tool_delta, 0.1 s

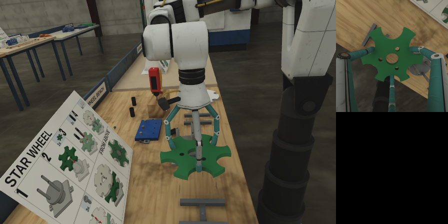R 40 383 500, 0 100 -1, -4 1 100, 114, tips 0 -63 199, 55 33 199, -55 32 200. Base. Camera 515, -4 45 89, 100 9 0

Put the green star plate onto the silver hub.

R500521486499500533485t500531498i461476495m539477496 B500500500
